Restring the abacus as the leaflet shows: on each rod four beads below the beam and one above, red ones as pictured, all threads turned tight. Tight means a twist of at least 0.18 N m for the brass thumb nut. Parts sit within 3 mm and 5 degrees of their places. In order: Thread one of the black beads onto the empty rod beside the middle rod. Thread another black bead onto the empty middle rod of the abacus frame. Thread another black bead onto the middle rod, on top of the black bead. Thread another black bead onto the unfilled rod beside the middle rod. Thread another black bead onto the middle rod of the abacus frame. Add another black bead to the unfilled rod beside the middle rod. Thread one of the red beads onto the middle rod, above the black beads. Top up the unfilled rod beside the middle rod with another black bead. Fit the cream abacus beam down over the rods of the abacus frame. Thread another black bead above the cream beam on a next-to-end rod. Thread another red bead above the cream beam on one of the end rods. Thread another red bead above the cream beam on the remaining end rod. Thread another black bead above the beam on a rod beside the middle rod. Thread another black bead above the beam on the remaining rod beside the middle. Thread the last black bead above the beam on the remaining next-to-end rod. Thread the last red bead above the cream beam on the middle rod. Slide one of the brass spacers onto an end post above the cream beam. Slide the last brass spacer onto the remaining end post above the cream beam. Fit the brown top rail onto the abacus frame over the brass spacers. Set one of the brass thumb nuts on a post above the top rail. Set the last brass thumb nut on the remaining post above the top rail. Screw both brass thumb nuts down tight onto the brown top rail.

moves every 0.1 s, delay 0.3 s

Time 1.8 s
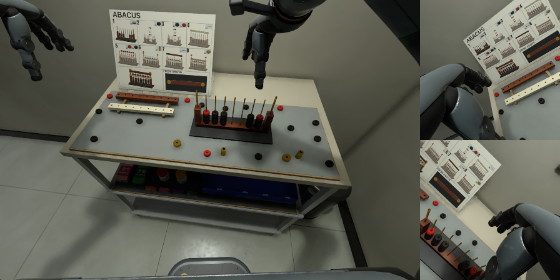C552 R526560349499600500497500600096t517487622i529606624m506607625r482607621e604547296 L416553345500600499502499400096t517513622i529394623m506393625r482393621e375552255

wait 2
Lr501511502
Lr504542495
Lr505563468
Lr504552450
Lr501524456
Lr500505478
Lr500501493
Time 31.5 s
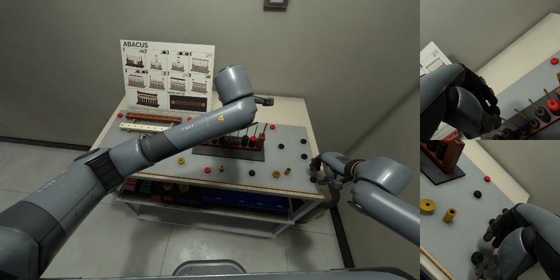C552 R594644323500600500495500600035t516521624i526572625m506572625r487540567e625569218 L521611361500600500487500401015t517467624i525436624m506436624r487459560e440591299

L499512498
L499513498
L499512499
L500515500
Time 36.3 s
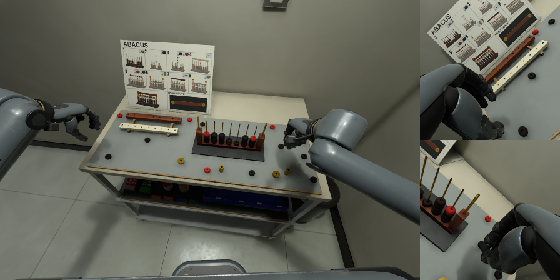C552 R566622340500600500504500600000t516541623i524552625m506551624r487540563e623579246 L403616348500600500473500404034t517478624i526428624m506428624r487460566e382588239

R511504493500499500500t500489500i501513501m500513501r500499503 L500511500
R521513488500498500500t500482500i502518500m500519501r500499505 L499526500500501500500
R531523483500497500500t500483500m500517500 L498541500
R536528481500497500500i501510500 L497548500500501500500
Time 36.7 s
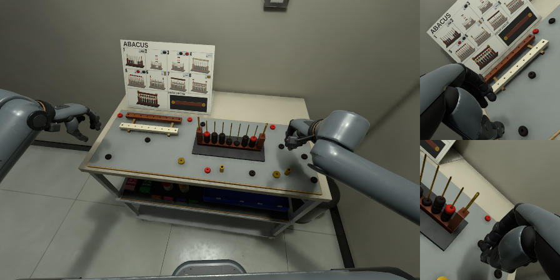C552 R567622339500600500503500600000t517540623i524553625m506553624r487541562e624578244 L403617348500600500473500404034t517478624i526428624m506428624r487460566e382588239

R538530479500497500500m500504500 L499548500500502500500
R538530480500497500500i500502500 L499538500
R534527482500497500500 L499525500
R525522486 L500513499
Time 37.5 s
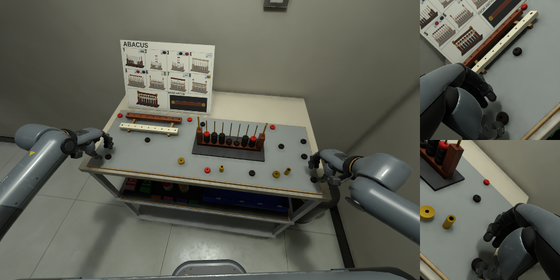C552 R593643324500600500496500600034t517521623i526572625m506573625r487540567e625570219 L402644348500600500470500405034t517478624i526428624m506428624r487460566e387596237

hold
R500507500t500502500i500498500m500498500
R501514500t500505500i500495500m500495500
R502518500m500495500
R501518500t500504500i499495500m500495500
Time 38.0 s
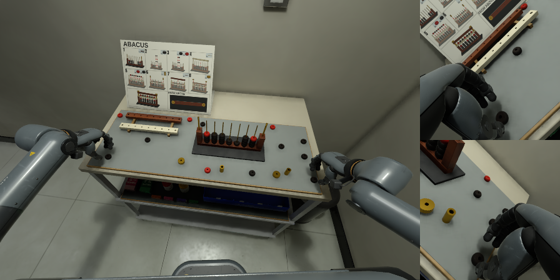C552 R594644324500600500495500600034t517521623i526572625m506573625r487540567e624571218 L402645348500600500470500405034t517478624i526428624m506428624r487460566e387596237

R501514500t500503500i499495500m500495500
R500508500t500503500i499495500m500495500
Rt500503500i499494500m500495500
R500504500t500504500i499494500m500495500
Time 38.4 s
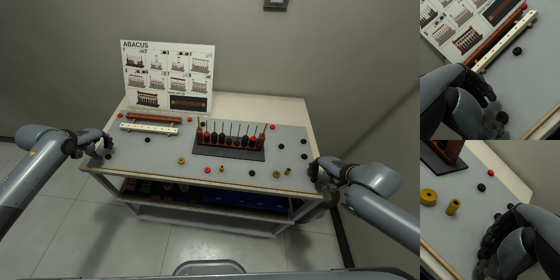C552 R595652324500600500495500600025t517526623i525567625m506567625r487540567e623575219 L402645348500600500470500405034t517478624i526428624m506428624r487460566e387596237

Rt500499500i499494500m500497500
Rt501503499i500499499m500499499
R501504499t501506499i500499499r500500497
Rt501508499i500498499m500498499
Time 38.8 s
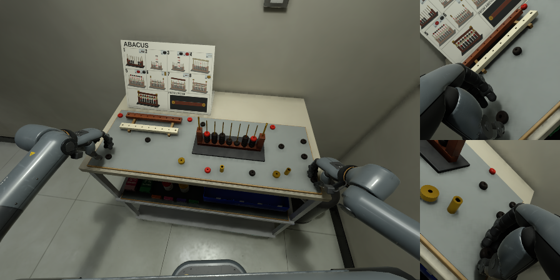C552 R595653324501600500495500600018t516527624i525561625m506562625r487540567e623577219 L402645348500600500470500405034t517478624i526428624m506428624r487460566e388596237

Rr500500497
Rr500500497
hold
hold
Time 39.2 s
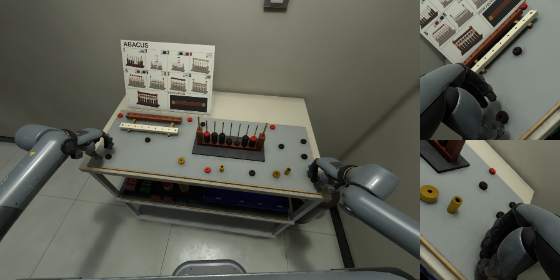C552 R595653324500600500495500600017t516527624i525560625m506561624r487540564e623576219 L402645348500600500470500405034t517478624i526428624m506428624r487460566e388596237

Rr500501499
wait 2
R501502500
R500495500
R497485502
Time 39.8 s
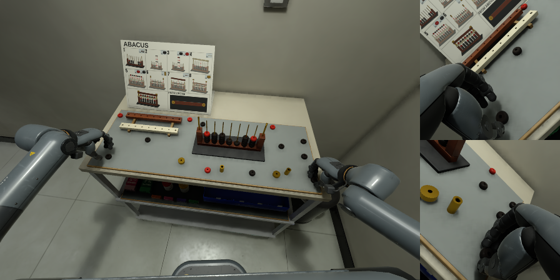C552 R595653324501600500495500600017t516527624i525560625m506561624r487541561e623576219 L402645348500600500470500405034t517478624i526428624m506428624r487460566e388596237

R489473506500501500500
R480467510500502500500e506491510
R471466515500502500500
R466468519500503500500
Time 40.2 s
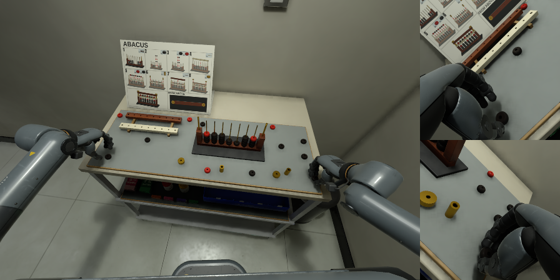C552 R594649324500600500496500600016t517528624i525560625m506561625r487541561e623575219 L401644348500600500470500405034t517478624i526428624m506428624r487460566e387596237

R464469520500503500500
R462468520500503500500
R462470520500503500500
R462472520500503501500
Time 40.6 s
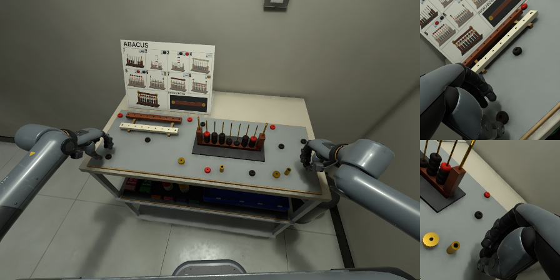C552 R581634332500600500500500600016t517528624i525560625m506561625r487541561e625574227 L402644348500600500470500405034t517478624i526428624m506428624r487460566e387596237

R461474521500502501500
R461477521500502500500
R460481522500503500500
R458484523500503500500
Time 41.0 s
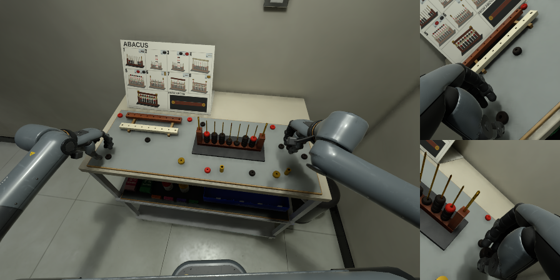C552 R565622340500600500504500600016t517528624i525560625m506561625r487541561e623580244 L402644348500600500470500405034t517478624i526428624m506428624r487460566e387596237

R457487523500503500500
R457490523501503500500
R459494522501502501500e468504540
R462497521500502501500
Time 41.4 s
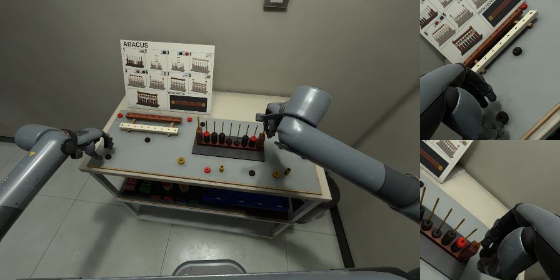C552 R547614350500600499508501600016t517528624i525560625m506561625r487541561e614587266 L402644348500600500470500405034t517478624i526428624m506428624r487460566e387596237

R472500515500502500500
R484504508
R494504503
hold
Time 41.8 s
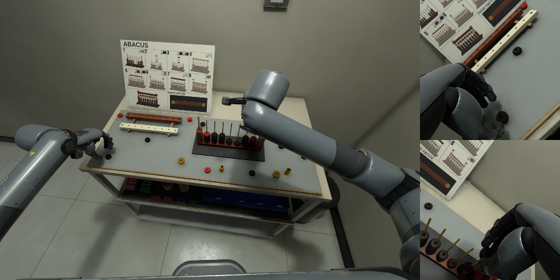C552 R529612359500600499512501599016t517528624i525560625m506561625r487541561e600590284 L402645348500600500470500405034t517478624i526428624m506428624r487460566e387596237

hold
hold
R501504501
R501508502
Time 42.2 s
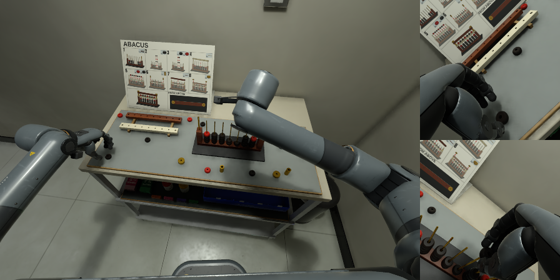C552 R527613361500600500512500599016t517528624i525560625m506561625r487541561e596590287 L402644348500600500470500405034t517478624i526428624m506428624r487460566e387596237

R501510501
R500511500
R500515500
R500518500
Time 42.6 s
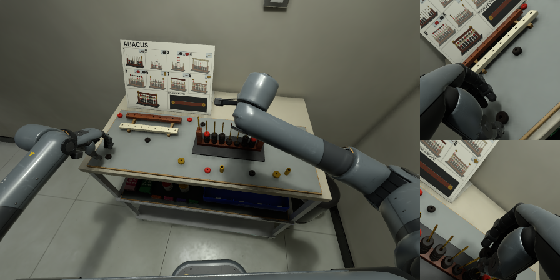C552 R527615361500600500512500599016t517528624i525560625m506561625r487541561e596591287 L402645348500600500470500405034t517478624i526428624m506428624r487460566e387596237

R500519500
R500517500t499506499m500498500r500500499
R500511500
hold
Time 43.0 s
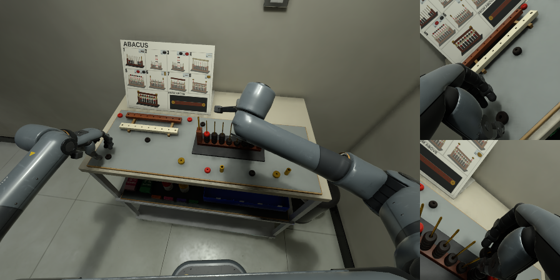C552 R527622361500600500513500599016t517528624i525560625m506561625r487541561e596593285 L402645348500600500470500405034t517478624i526428624m506428624r487460566e387596237

hold
hold
Rt501503499i500499499m500499499 L500507501t500495500i500504500m500505500
R500497499t501500500i500500501m500499500 L499514501
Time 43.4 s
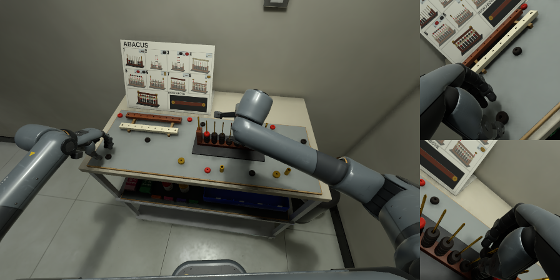C552 R527626361500600500513500599016t515528624i525560625m506561625r487541560e596594284 L402645348500600500470500405034t517478624i526428624m506428624r487460566e387596237

R501489499t500499500i500501500m500501500 L499519501t500495500i500504500m500505500
R503479498t500498500i500501500m500502500e505492504 L500518501t500496500i500504500m500505500
R511470492500499500500t499497500i500502499m500503500e512488500 L500514500t500496500i500504500m500505500
R521464486500498500500t500497500i500503500m500503500 L500508500i500504500m500505500
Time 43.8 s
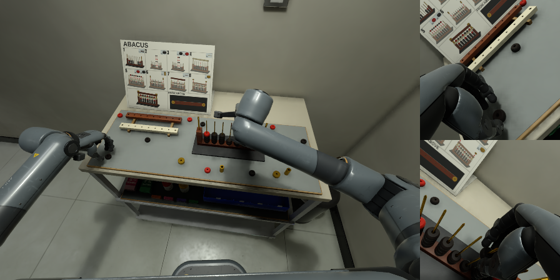C552 R527625361500600500513500599017t516528624i525561625m506562625r487541560e596594284 L401648348500600500470500405027t517475624i526431624m506432624r487460566e388597237

R530464481500498500500t500493500i501510500m500509500r500499503 L500504499t499496500i500504500m500505500
R534467481500497500500t501495500i501510500m500508499r500499505 Lt499495500i500505500m500505500
R537475487499497500500t501498499r500499505 Lt500498500i500501500m500501500
R538485494499497500500t501500500i500503500 Lt501495498i500501499m500501498r500500498
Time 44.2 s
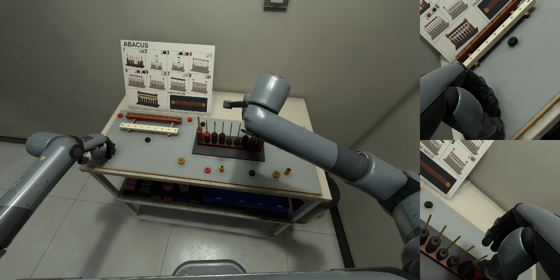C552 R533612357500600501511500599023t515525624i525564625m506565625r487541560e601590283 L401653349500600500470500405018t517471624i525435625m506438625r487460566e389599238

R541497503499497499500r500500502 Lt501495498r500500497
R543507510499497499500 Lt501493498i500503499m500504499
R542517516500497500500 L500504500r500500497
R538525517500497500500
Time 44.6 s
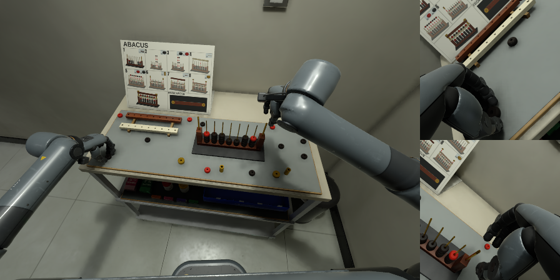C552 R550602352500600501506499600035t516521624i526573625m506572625r487540565e612584273 L401653349500600500470500405017t517471624i525436624m506439624r487460565e389599238

R532532515500497500500i500499500
R525537512500497500500 Lr500499498
R517543509500498500500
R510548506501498499500
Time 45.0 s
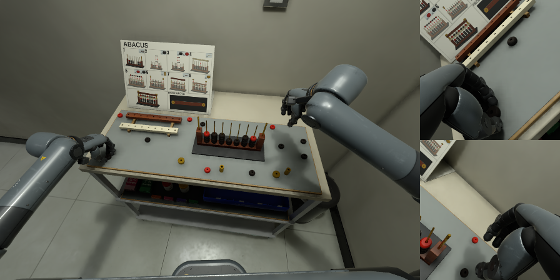C552 R567611358500600500501500600035t517521624i526573625m506573625r487540566e618582263 L401653349500600500470500405016t517471623i525437624m506440625r487460562e389599238

R504550503501498499500e495513492
R501548501500498500500 L500503500
R500539500 L502496499
R499526500501499500500 L507488499
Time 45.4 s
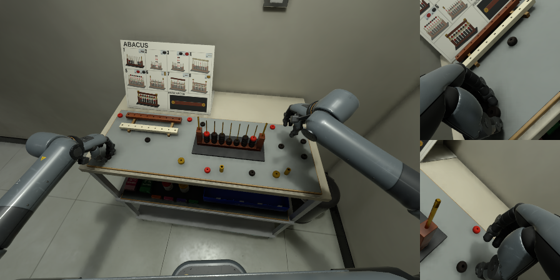C552 R574630362500600500497500600035t517521624i526572625m506573625r487540566e617586258 L401653349500600500470500405016t517471623i525437624m506440625r487459560e389599238

R499512500 L521480497501499500500t500494499m500502499
R500504499 L535478494500498500500
L544479493500498500500r500500501
L548480494500498500500m500503499
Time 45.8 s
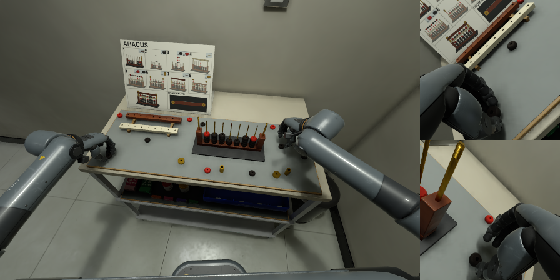C552 R574644361500600500495500600035t517521624i526572625m506573625r487540566e615591256 L404650348500600500470500405016t517471623i525437624m506440625r487459560e389598237

L549481495500498500500
L549481496500498500500t501493499
L549482498500498500500r500500499
L549482499500498500500
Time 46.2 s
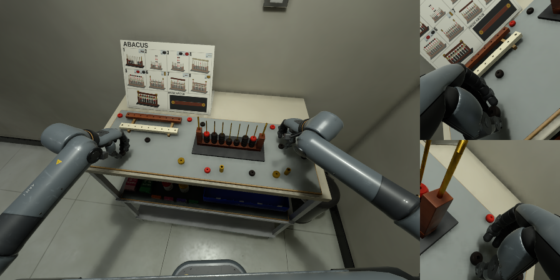C552 R574645361500600500495500600035t517521624i526572625m506573625r487540566e615592256 L423641346500600500473500404016t517471624i525437624m506440625r487459561e391601237

L549483501
L549483503500498499500
L550483505
L549485506499498500500
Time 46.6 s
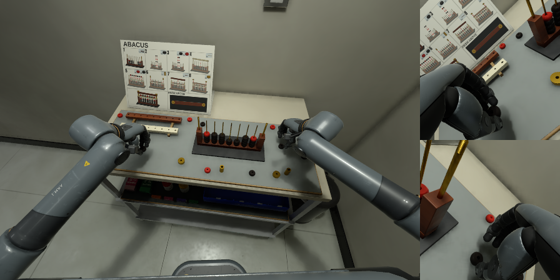C552 R574645361500600500495500600035t517521624i526572625m506573625r487540566e615592256 L444633345500600500476500403016t517470624i525437624m506440625r487459560e397606243

L549486507499498500500
L550486509500498500500
L550486511501498500500
L550486513
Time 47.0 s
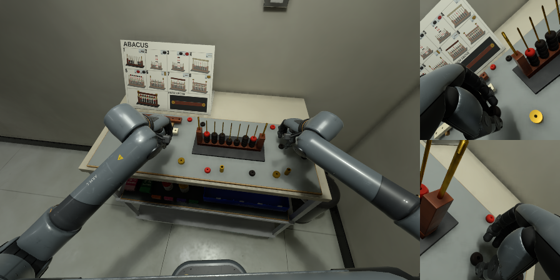C552 R574645361500600500495500600035t517521624i526572625m506573625r487540566e615592256 L466626347500600500479500402016t517470624i525437624m506440625r487459560e406610256

L549487514500498499500
L550487514
L550487514500498500500
L549487514501498500500
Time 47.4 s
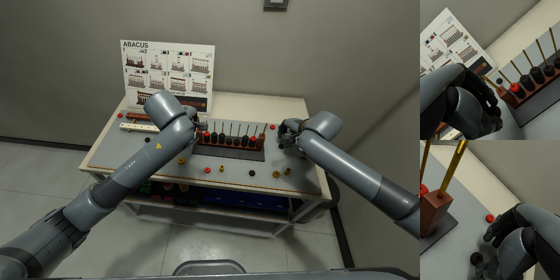C552 R574645361500600500495500600035t517521624i526572625m506573625r487540566e615592256 L488620352500600500482500402016t517470624i525437624m506440625r487459560e420610272

L547488513501498500500e531481528
L543489512e520473531
L530494508500499499500e510477523
L516500505e504486512
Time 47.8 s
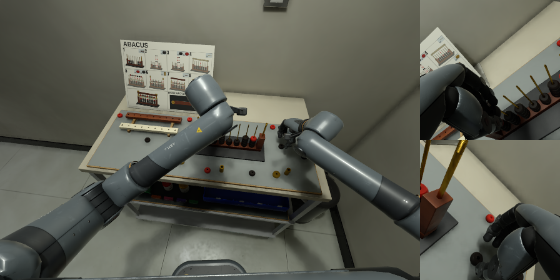C552 R574645361500600500495500600035t517521624i526572625m506573625r487540566e615592256 L509614358500600500485500401016t517470624i525437624m506440625r487459560e437606285

L506502502t500494499i500503500
hold
hold
hold
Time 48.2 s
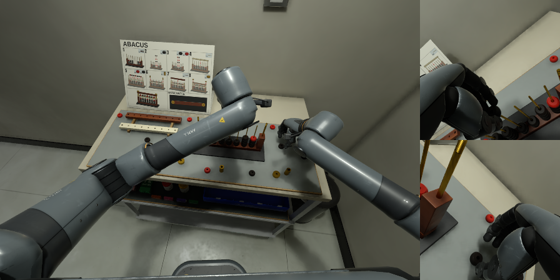C552 R574645361500600500495500600035t517521624i526572625m506573625r487540566e615592256 L521613361500600499487499401016t517470624i525437624m506440625r487459560e443597295

L500504502
L499509503
L499511502
L500512500
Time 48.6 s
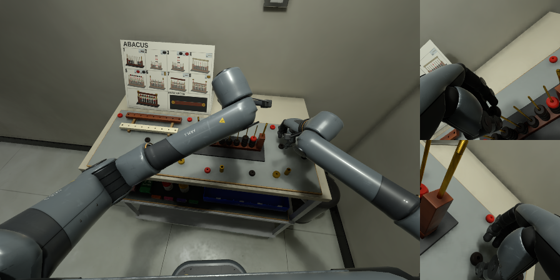C552 R574645361500600500495500600035t517521624i526572625m506573625r487540566e615592256 L521613361500600500486500401016t517470624i525437625m506440625r487459560e443596295

L500515500
L500518500
L500519501501499500500
L500518500
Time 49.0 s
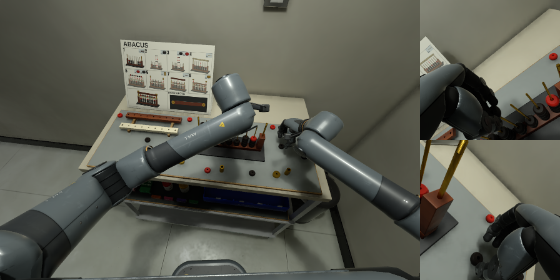C552 R574645361500600500495500600035t517521624i526572625m506573625r487540566e615592256 L521618362500600500486500401016t517471624i525437625m506440625r487459560e443598294

L500512500500500500500
hold
hold
hold
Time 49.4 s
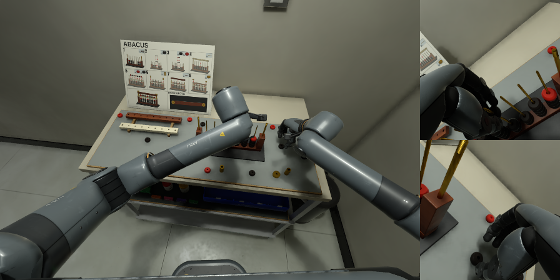C552 R574645361500600500495500600035t517521624i526572625m506573625r487540566e615592256 L521625362500600500487500401016t517471624i525437625m506440625r487459560e442600292

R500507500t500506500i499493500m500495500 Lt500497499i500501499m500501499
R499514500 L499497500t500501500i500501500m500501500
R499518499t500506500i499493500m500495500 L499490501i500499500m500499500
R499518500t500505500i499493500m500495500 L497482501t500501500i500498500m500498500
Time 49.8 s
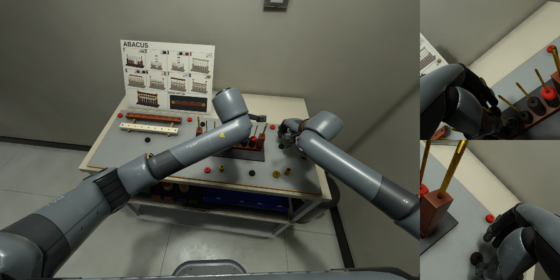C552 R574645361500600500495500600034t517521624i526572625m506572625r487540566e615592256 L521626362500600500487500401016t517471624i525437625m506440625r487459560e442600291

R500514500t500505500i499493500m500495500 L488476502500502500500t500502500i500497500m500497500
R500508500t500505500i499493499m500495500 L476474505500504500500t500505500i501493500m500492500r500501503e481492505
R500504499t500500499i500498499m500495500 L467478509500506500500t500507499i501492500m500490500r500501504
Rt500500499m500495500 L461483514500507500500t500505499r500501505
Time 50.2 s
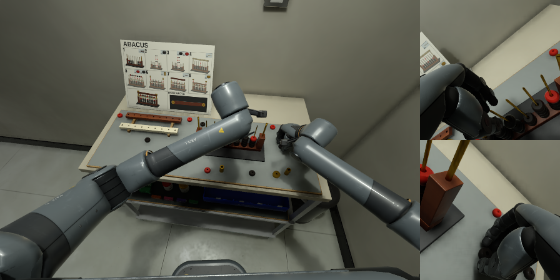C552 R574653361500600500495500600019t517528624i525562625m506566625r487540566e613595255 L520620362500600500486500401019t517472624i525436625m506439625r487459560e442599292

Rt501506499i500494499m500499499 L462491517499507500500i500497500
Rt501508499m500499499r500500498 L465496520499507500500r500500502
Rr500500497 L467502524500507500500r500500501
L470508527500507500500
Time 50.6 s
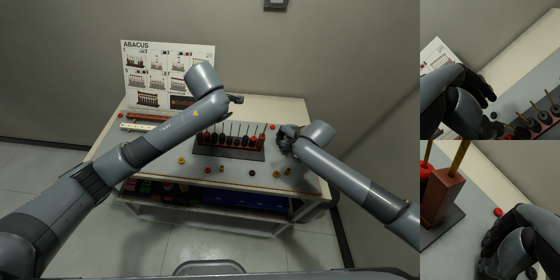C552 R574653362500600501495499600017t516528623i525561625m506562625r487540566e613595255 L505612367500600501478501403034t517479624i526428625m506429625r487460565e432597293

Rm500498499r500500497 L473515531500507500500r500500501
L477520534500506500500
R501504500499500500500 L478524536500506500500
Rr500501498 L480528535500507500500
